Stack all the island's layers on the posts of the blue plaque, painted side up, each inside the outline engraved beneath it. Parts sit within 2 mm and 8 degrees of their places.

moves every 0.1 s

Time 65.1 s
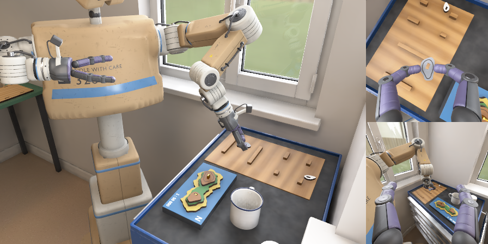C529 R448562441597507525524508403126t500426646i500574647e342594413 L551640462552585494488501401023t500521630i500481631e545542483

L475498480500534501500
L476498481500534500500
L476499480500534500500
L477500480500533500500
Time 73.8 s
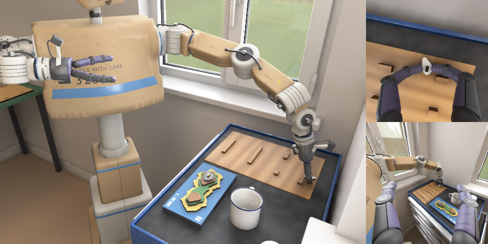C529 R448562441597507525524508403126t500426646i500574647e342594413 L605659440528596491468500405015t500516630i500485631e550571485

L498496502i500512494
L498494502t500492496i500513494
L498490502t500491495i500513493
L497487502t500490495i500514492
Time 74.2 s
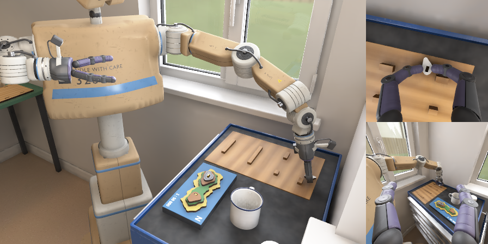C529 R448562441597507525524508403126t500426646i500574647e342594413 L605657440528595491468500405014t500516630i500485631e551570485

L497485502t500489494i500515491
L498486502
L498489502t500489493i500517490
hold
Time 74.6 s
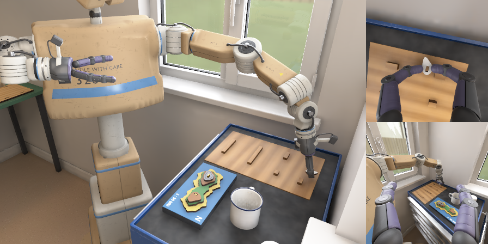C529 R448562441597507525524508403126t500426646i500574647e342594413 L605653440528595490468500405014t500516630i500485631e552566487

Lt500488492i500518489
hold
Lt500487492i500520488
L497493501
L497485501
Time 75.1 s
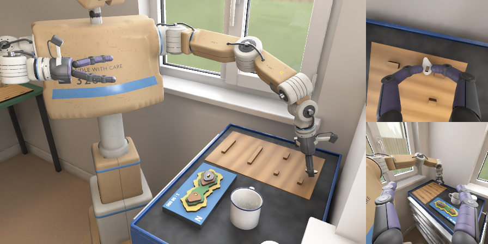C529 R448562441597507525524508403126t500426646i500574647e342594413 L605651440528596491468500405014t500516631i500485631e552565487

L493477501500497500500
L484473501500492500500
L470476499500485501500
L455484497500478501500
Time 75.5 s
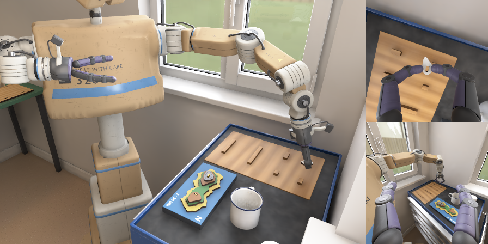C529 R448562441597507525524508403126t500426646i500574647e342594413 L597642440529596494483499401014t500516631i500485631e553559489

L445491496501472500500
L442494495501469500500e484494478
L439495495501468500500e476491469
L437496495501467500500e471488467
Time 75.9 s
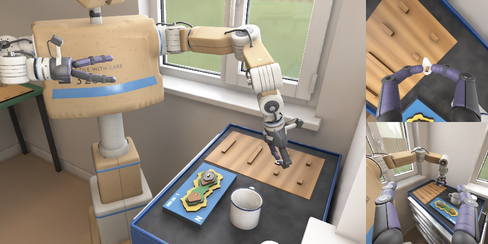C529 R448562441597507525524508403126t500426646i500574647e342594413 L573640437529595507526500403014t500516631i500485631e549555483

L438497496501466501500e467490466
L438498496500466501500e464489467
L440500495500467501500t500486491e463492470
L439502496501467501500e461494472
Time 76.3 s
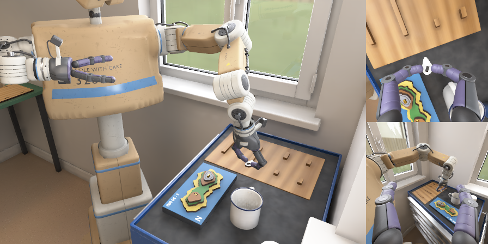C529 R448562441597507525524508403126t500426646i500574647e342594413 L548640435522596520568500427014t500516631i500485631e536550471

L440503496501467501500e462498475
L444503497500469500500e467502480
L450503497500472500500e473504485
L457503498500476501500e477504488
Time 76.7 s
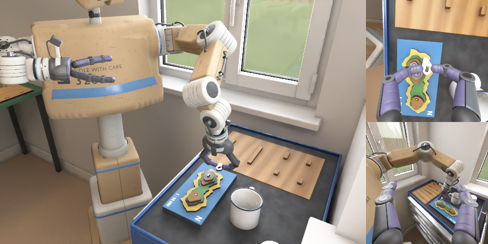C529 R447562441597507525524508403126t500426646i500574647e342594413 L525641433512595527592500461014t500516631i500485631e523549463

L470504499500483501500e485506492
L482508500500490501500e492508495
L493507501500495501500
L498504502
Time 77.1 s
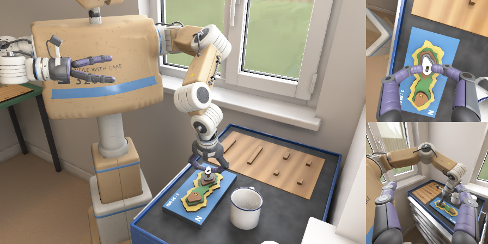C529 R447562441597507525524508403126t500426646i500574647e342594413 L518645432507595529597500474014t500516631i500485631e519551461

hold
hold
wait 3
L502499502
L503499502
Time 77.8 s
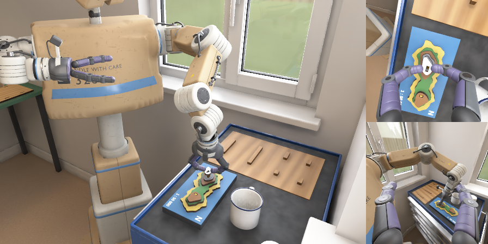C529 R447562441597507525524508403126t500426646i500574647e342594413 L519645432507595529596501474014t500516631i500485631e519552460

hold
hold
L499502502
L499504503500500499500
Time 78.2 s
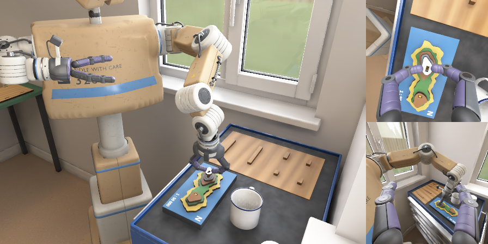C529 R447562441597507525524508403126t500426646i500574647e342594413 L519645432507595529596501474014t500516631i500485631e519552460

L500505503
L500504502
L500504502
L500504502
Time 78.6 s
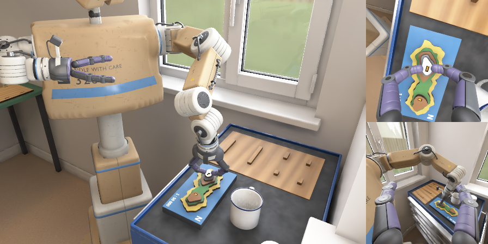C529 R447562441597507525524508403126t500426646i500574647e342594413 L519648432508595529596500474014t500516631i500485631e518554460

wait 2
Lt500489493i500515492
Lt500496498i500506498
Lt500501500i500499500
Lt500503500i500497500
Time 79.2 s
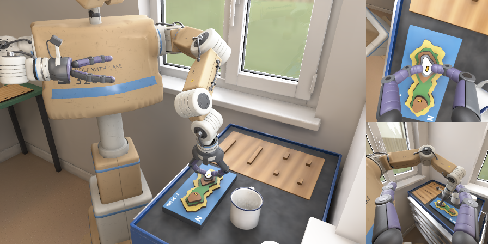C529 R447562441597507525524508403126t500426646i500574647e342594413 L519648432508595529596500474014t500516630i500485631e518554460

Lt500505500i500495500
L500499502
hold
hold
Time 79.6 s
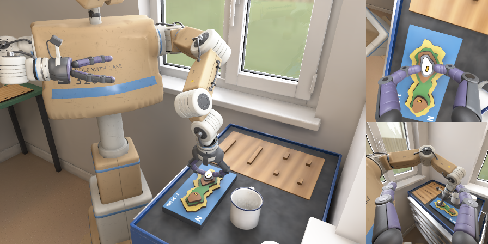C529 R447562441597507525524508403126t500426646i500574647e342594413 L519648432508595529596500474024t500521630i500481631e518554460

L500497502
L500490502
L500482503t500499500
L499475505
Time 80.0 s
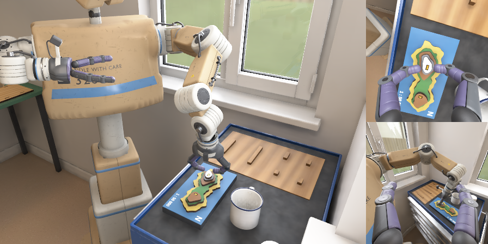C529 R447562441597507525524508403126t500426646i500574647e342594413 L519644433508595529596500474024t500521630i500480631e519552461

L498470509t500505500i500495500
L496466516t500513502i500483506e509471512
L494465523t500516507i500483507e510465516
L493466528i500487506e509465518
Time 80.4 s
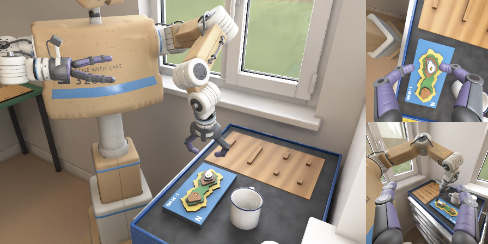C529 R447562441597507525525508403126t500426646i500574647e342594413 L517630439508596528596499473053t500534635i500465637e523540466

L493468528e507468519
L494475522i500498501e505477515
L496482515e503487509
L498491508e501496503
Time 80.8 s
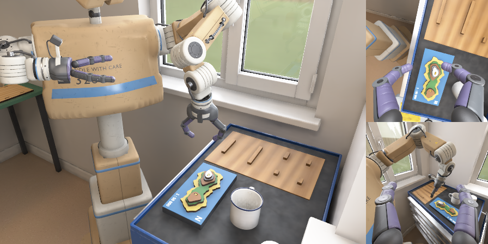C529 R447562441597507525524508403126t500426646i500574647e342594413 L515621447508596528596499474059t500537638i500462639e526529473

Le499499500
Lt500501501
hold
Lt500501500
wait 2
L499499502
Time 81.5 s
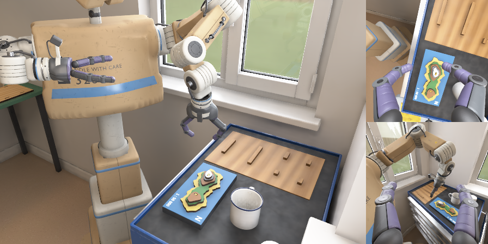C529 R447562441597507525524508403126t500426646i500574647e342594413 L515621447508595529596500474060t500538638i500462639e526529473

hold
hold
L500499501
hold
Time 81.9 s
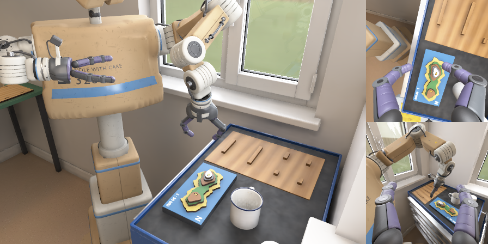C529 R447562441597507525524508403126t500426646i500574647e342594413 L515621447508595529596500474060t500538638i500462639e526529473

hold
hold
hold
hold
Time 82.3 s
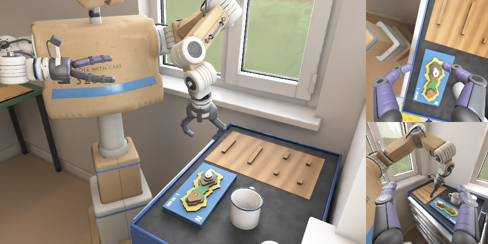C529 R447562441597507525524508403126t500426646i500574647e342594413 L515621447508595529596500474060t500538638i500462639e526529473

done
